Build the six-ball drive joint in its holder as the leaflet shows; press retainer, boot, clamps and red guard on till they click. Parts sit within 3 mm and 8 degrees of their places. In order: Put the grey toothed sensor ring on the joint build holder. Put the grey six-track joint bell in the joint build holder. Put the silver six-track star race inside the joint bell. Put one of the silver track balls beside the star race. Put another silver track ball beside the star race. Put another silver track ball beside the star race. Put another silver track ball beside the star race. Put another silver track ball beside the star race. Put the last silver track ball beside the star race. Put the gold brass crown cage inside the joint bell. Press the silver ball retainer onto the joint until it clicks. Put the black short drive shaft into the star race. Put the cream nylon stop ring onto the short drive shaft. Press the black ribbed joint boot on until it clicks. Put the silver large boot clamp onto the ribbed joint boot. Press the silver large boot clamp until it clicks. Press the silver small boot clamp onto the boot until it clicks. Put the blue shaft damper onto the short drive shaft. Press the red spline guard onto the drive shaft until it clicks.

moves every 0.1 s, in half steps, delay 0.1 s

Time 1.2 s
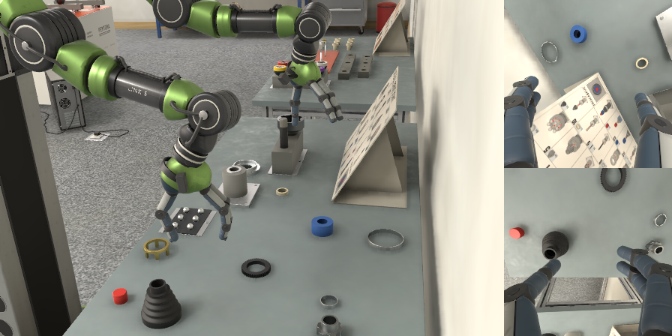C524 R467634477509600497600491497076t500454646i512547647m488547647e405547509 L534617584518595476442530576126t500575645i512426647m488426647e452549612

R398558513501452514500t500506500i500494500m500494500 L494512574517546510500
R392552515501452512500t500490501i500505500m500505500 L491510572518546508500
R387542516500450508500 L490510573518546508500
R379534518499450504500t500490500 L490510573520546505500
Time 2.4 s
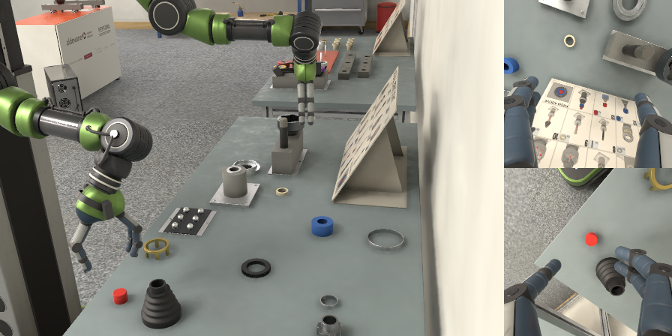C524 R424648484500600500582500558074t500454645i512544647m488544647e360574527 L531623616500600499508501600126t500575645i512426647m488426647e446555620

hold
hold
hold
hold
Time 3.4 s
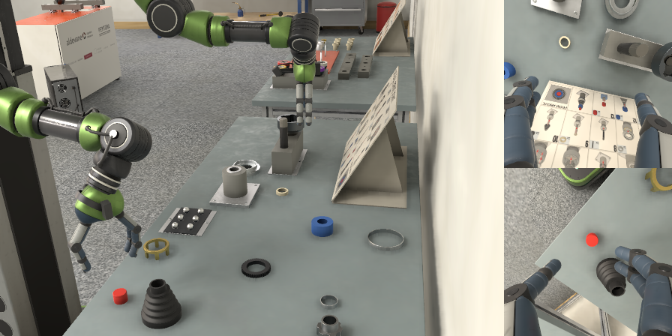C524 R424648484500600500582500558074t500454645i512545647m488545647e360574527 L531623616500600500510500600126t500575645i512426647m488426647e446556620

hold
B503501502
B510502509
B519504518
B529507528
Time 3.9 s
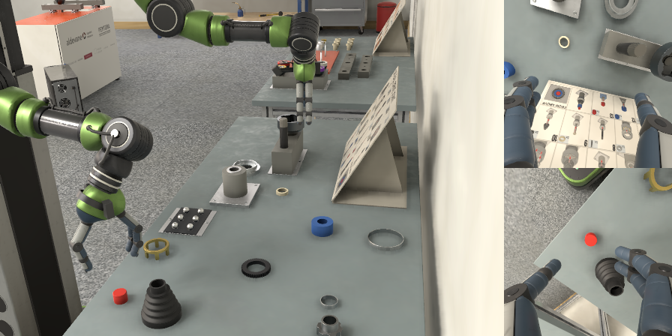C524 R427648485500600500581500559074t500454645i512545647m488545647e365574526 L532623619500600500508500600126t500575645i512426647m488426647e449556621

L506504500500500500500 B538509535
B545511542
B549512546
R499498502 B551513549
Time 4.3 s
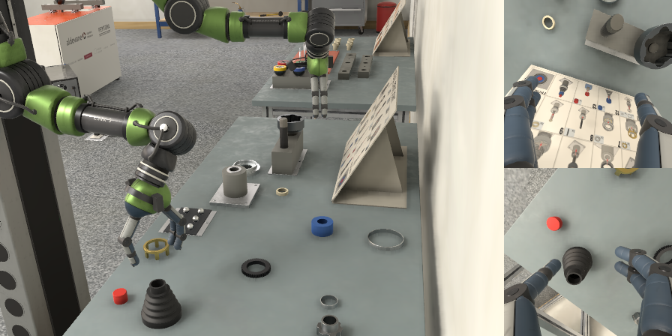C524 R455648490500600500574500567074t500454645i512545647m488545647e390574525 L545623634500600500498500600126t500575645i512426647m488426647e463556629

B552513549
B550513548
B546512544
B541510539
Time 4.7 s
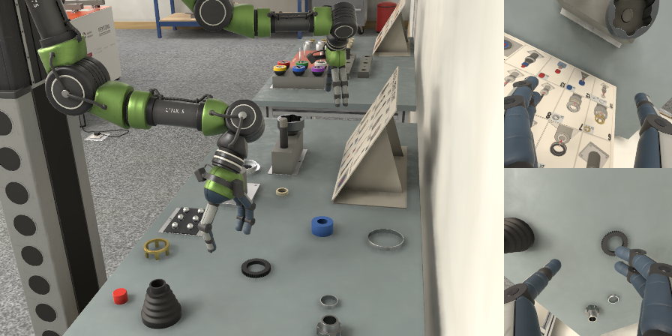C524 R485648501500600500565500576074t500454645i512545647m488545647e413574527 L557623655500600500485500599126t500575645i512426647m488426647e473556638

B534508532
B525506524
B515504515
hold
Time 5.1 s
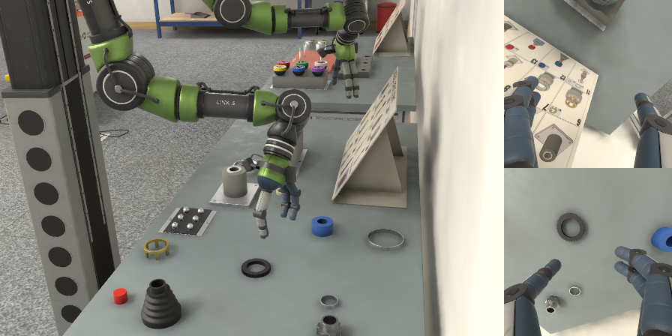C524 R508648512500600500558500582074t500454645i512545647m488545647e433574531 L565624672500600500476500597126t500575645i512426647m488426647e483556647

hold
hold
hold
hold
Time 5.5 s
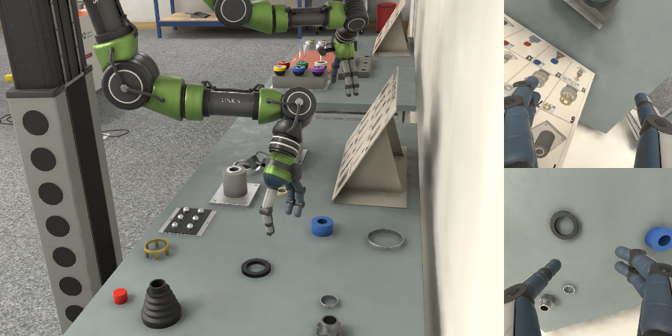C524 R509648513500600500557500582074t500454645i512545647m488545647e435574532 L565623674500600500475500597126t500575645i512426647m488426647e484556648

hold
hold
hold
hold
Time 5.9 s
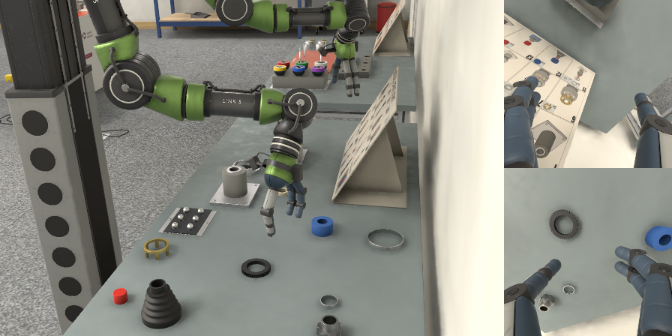C524 R510648513500600500557500582074t500454645i512545647m488545647e435574532 L566624674500600500475500597126t500575645i512426647m488426647e484556648

R489504497500494500500
R482514494500486500500
R466532488500474500500
R450548484500464500500
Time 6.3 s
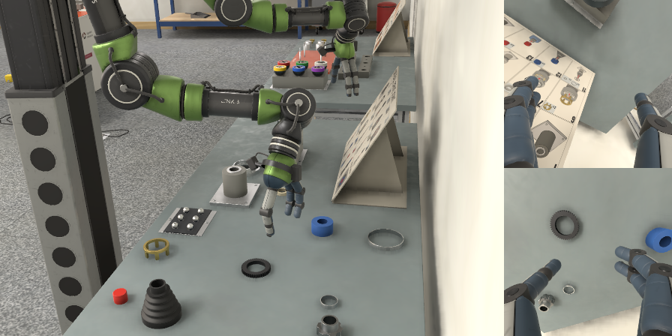C524 R509648513500600500555500584074t500454645i512545647m488545647e434574532 L565623674500600500475500597126t500575645i512426647m488426647e484556648

R438562483500456500500
R432568482500454498500
R441562486500462498500
R454550491500470498500
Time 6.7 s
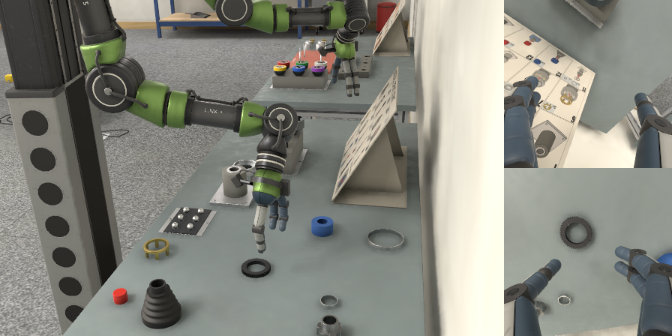C524 R500658510500600500534500594074t500454645i512545647m488545647e423576532 L565623674500600500475500597126t500575645i512426647m488426647e484556648

R474530494
R485516498500490500500
hold
hold
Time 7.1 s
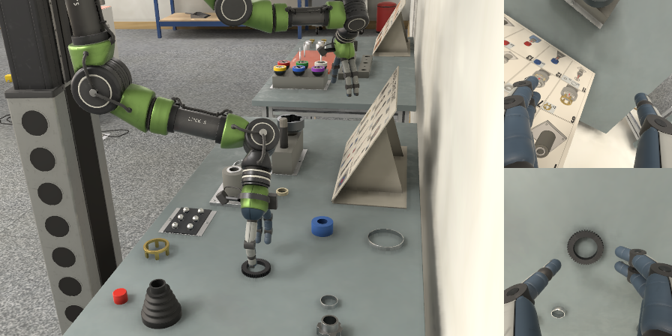C524 R496663509500600500524500597074t500454645i512545647m488545647e420576532 L565623674500600500475500597126t500575645i512426647m488426647e484556648

hold
hold
R496508499
R493520498
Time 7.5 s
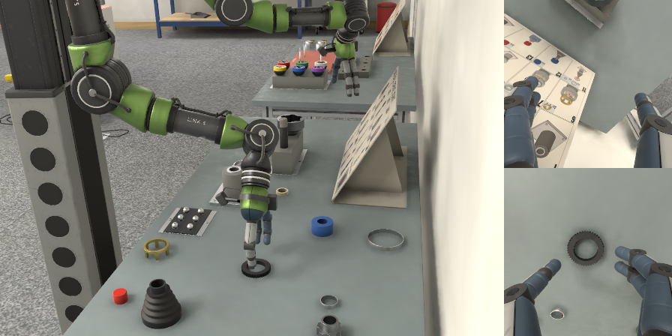C524 R496664509500600500524500597074t500454645i512545647m488545647e419576532 L565623674500600500475500597126t500575645i512426647m488426647e484556648

R493536496
R493546496
R493544496
R495536497
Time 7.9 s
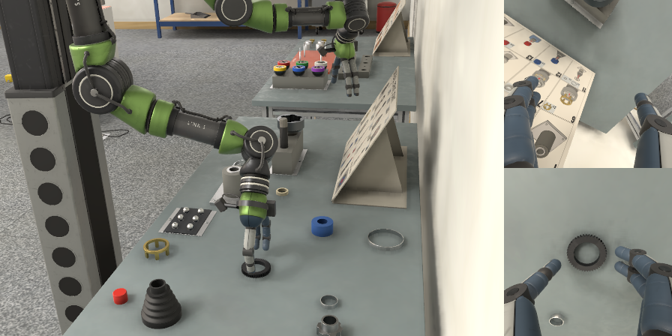C524 R495668509500600500524500597074t500454645i512545647m488545647e421576532 L565623674500600500475500597126t500575645i512426647m488426647e484556648

hold
hold
hold
hold
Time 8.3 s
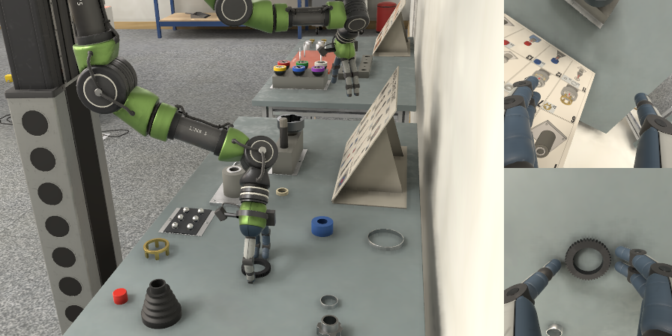C524 R495672508500600500524500597074t500454645i512545646m488545646e423576532 L565623674500600500475500597126t500575645i512426647m488426647e484556648

hold
Rt500504500i500496500m500496500
Rt500505500i500495500m500495500
Rt500505500
Rt500505500i500495500m500495500
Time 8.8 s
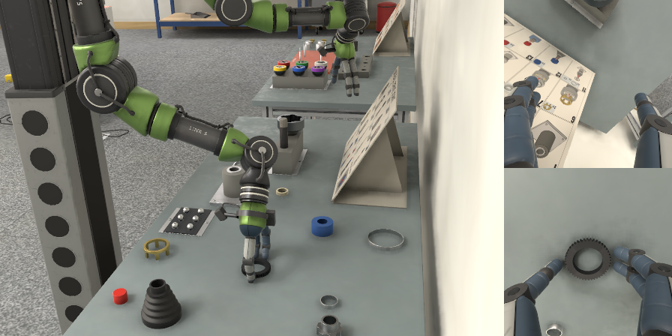C524 R495672508500600500524500597068t500457645i512542646m488542646e423576532 L565623674500600500475500597126t500575645i512426647m488426647e484556648

Rt500505500i500495500m500495500
Rt500505500i500495500m500495500
Rt500505500i500495500m500495500
Rt500505500i500495500m500495500
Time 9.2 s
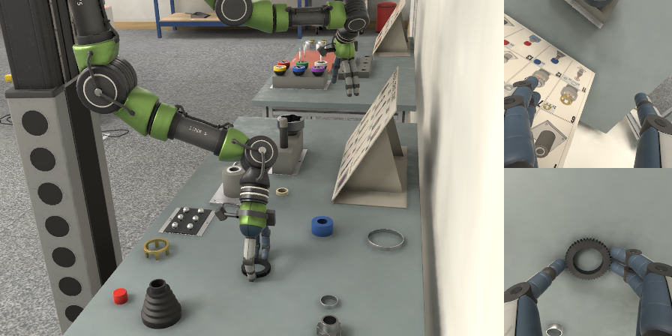C524 R495672508500600500524500597059t500461645i512537646m488537646e423576532 L565623674500600500475500597126t500575645i512426647m488426647e484556648

Rt500500501i500495500m500499500
Rt500502500i500499500m500499500
Rt500506499i500497500m500496500
Rt500508499i500496500m500495500
Rt500507499
R497488503500498500500t500507499i500495499m500494499
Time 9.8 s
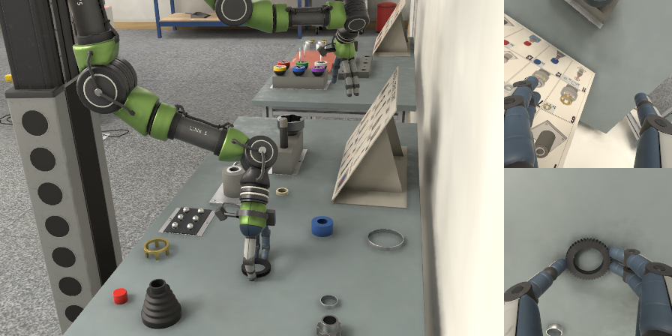C524 R495672508500600500524500597058t500462645i512537646m488537646e423576532 L565623674500600500475500597126t500575645i512426647m488426647e484556648

R495470512500494500500
R493448537500486500500
R490432566500478500500
R485426597500472500500
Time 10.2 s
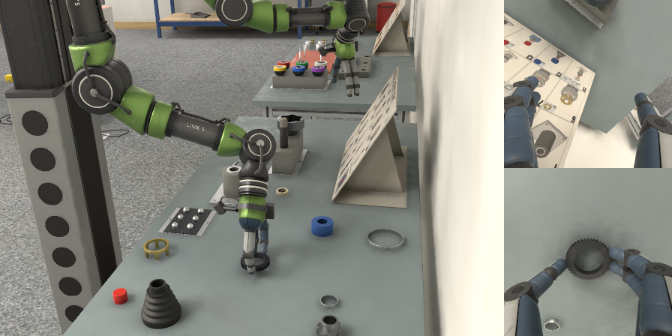C524 R494668511500600500520500598057t500462645i512536646m488537646e420576532 L566623674500600500475500597126t500575645i512426647m488426647e484556648

R482428618500468500500
R483434628500468500500 L498498500
R485440636500468500500
R485444638502470500500
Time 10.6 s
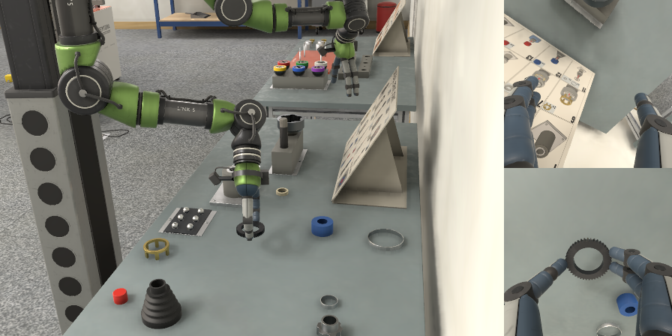C524 R492657529500600499504501600057t500462645i512536646m488537646e412576532 L565623674500600500475500597126t500575645i512426647m488426647e484556648

R484450642502472500500
R482456643502472501500
R483462645502472501500
R482468647502470501500
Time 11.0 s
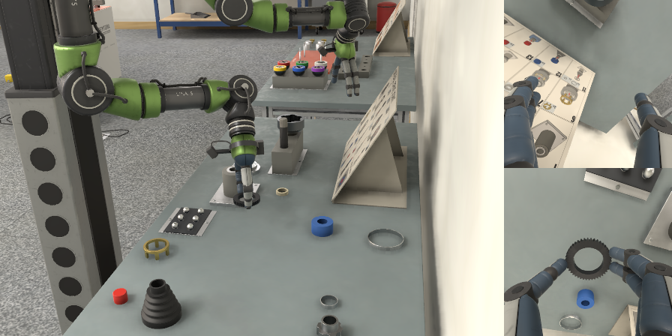C524 R490650550501600499488501599057t500462645i512536646m488537646e411576530 L566623674500600500475500597126t500575645i512426647m488426647e484556648

R480474648502468501500
R474484649502466501500 L498498499
R471492648502464501500
R468500644502462500500
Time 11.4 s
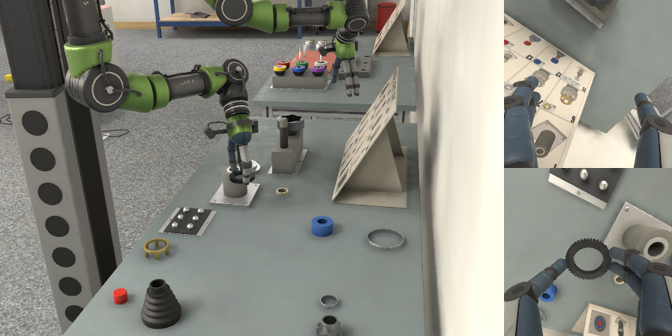C524 R487646573500600499471501596057t500462645i512536646m488537646e417576533 L566623674500600500475500597126t500575645i512426647m488426647e484556648

R466506636502460500500
R471508613502466500500
R476510584502472501500
R486508549
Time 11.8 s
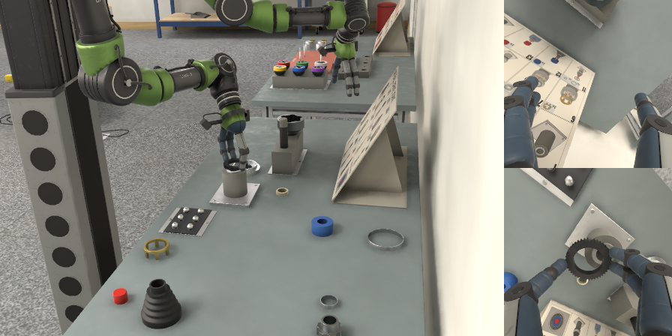C524 R482647594501600499452501588057t500462645i512536646m488537646e423575542 L566623674500600500475500597126t500575645i512426647m488426647e484556648

R492504525500490502500
hold
hold
R498498499502500500500
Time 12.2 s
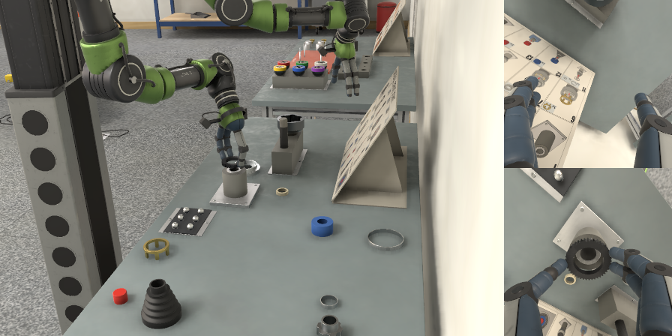C524 R481648598500600500448500585057t500462645i512536646m488537646e424575543 L566623674500600500475500597126t500575645i512426647m488426647e484556648

hold
hold
R500510498
R500522498
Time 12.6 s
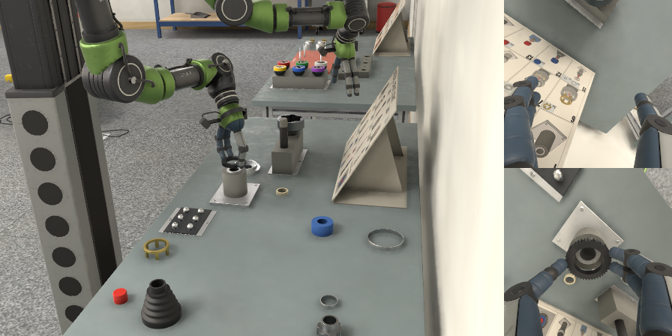C524 R481648598500600500448500586057t500462645i512536646m488537646e423575543 L566623674500600500475500597126t500575645i512426647m488426647e484556648

R500530498
R498528499
hold
R498508499
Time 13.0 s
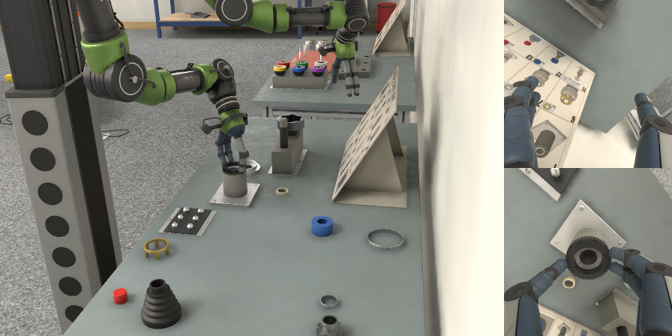C524 R482653598500600500448500586057t500462645i512536646m488537646e424575544 L566623674500600500475500597126t500575645i512426647m488426647e484556648

hold
hold
hold
hold
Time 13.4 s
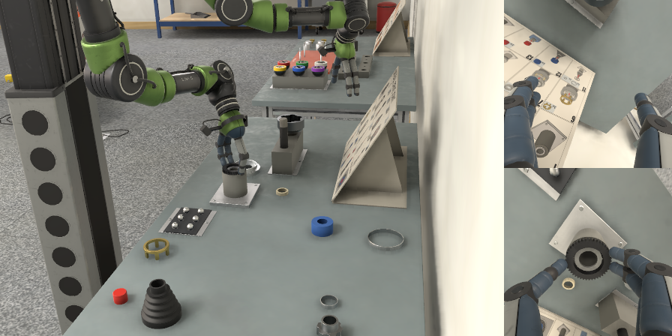C524 R482653598500600500448500586057t500463645i512537646m488537646e424575544 L566623674500600500475500597126t500575645i512426647m488426647e484556648

hold
hold
R499500496
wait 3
R498500499t500505500i500496500m500495500 Lt500496500i500504500m500504500
Rt500502500i500498500m500498500 Lt500488500i500512500m500512500
Rt500499500i500501500m500501500 Lt500488500i500512500m500512500
Rt500498500i500502500m500502500 Lt500489500i500511500m500511500
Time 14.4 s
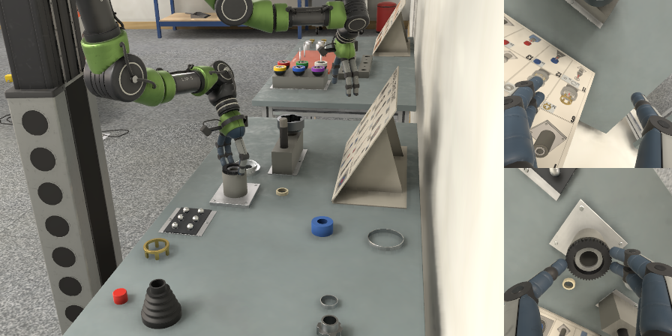C524 R482653597500600500448500586059t500462645i512537646m488538646e424575544 L566623674500600500475500597111t500565646i512437647m488437647e484556648

Rt500497500i500504500m500503500 Lt500497500i500502500m500502500
Rt500496500i500505500m500504500 Lt500485501i500512501m500512501
Rt500496500i500503500 Lt500496500i500504500m500504500
Ri500502500
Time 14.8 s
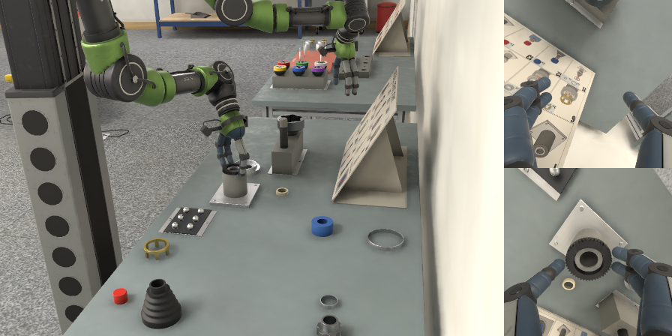C524 R482653597500600500448500586067t500458645i512542646m488541646e424575544 L566623674500600500475500597090t500553647i512446647m488446647e484556648

Lt500488500i500509500m500509500
Rt500499500 Lt500501499i500499499m500499499
R498496499
R499484496 L493498498500508500500
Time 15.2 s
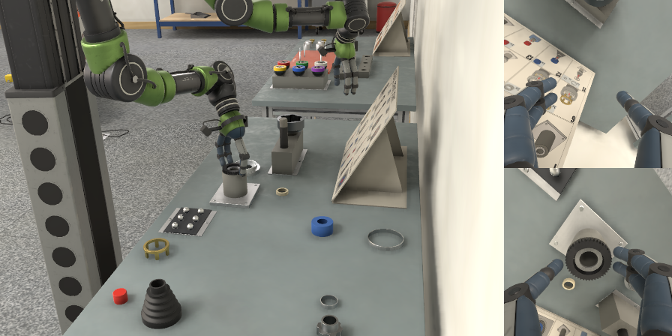C524 R482653597500600500448500586068t500457645i512542646m488542646e424575544 L566623674500600500475500597085t500551646i512448647m488448647e484556648

R500468492 L484500496500516500500t500504500
R506454467 L471504493500530500500i500499500m500499500
R513446439 L458508488500540500500
R523448403 L445512487500548500500
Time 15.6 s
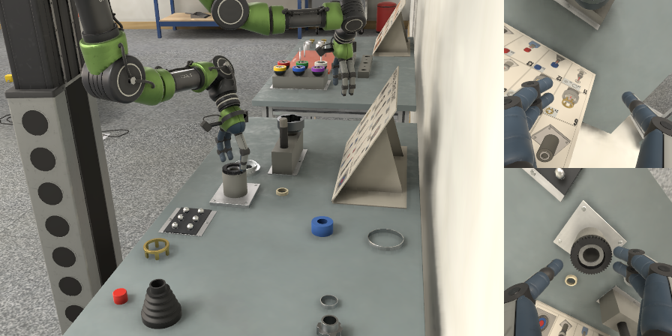C524 R482648596500600500448500586069t500456645i512542646m488542646e423575543 L563624674500600500484500599095t500557646i512445646m488445646e482558648

R529450379 L438514485502552500500
R534460364 L434514484501554498500
R536470357 L432516484500554498500
R537488354 L432516484500554500500
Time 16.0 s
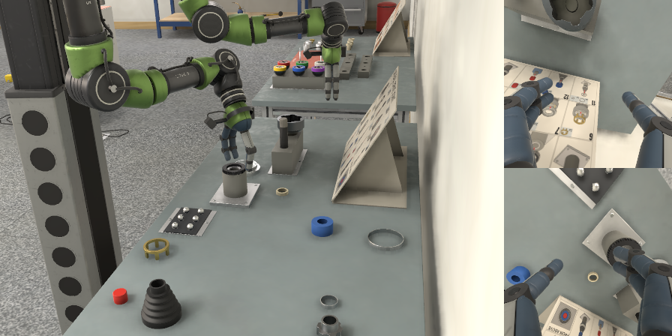C524 R487641578500600501448499586069t500456645i512542646m488542646e417576534 L555626671500600500512500599095t500557646i512445646m488445646e468566646

R539504352 L433516486500554500500
R537522354 L434516486500554500500
R538534356 L434516486500554500500
R535544361 L433516486500554500500
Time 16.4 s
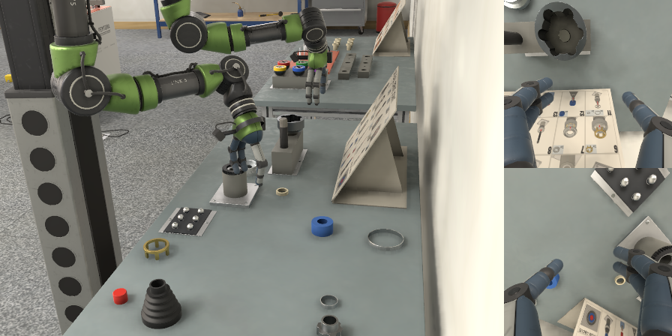C524 R493642555499600501448499586069t500456645i512542646m488542646e410576529 L544629669500600500540500592095t500557646i512445646m488445646e453572645

R533550370 L432516484500554500500
R526546392 L432516484500554498500
R521538418 L434516484500554498500
R512524450 L434516486500552498500
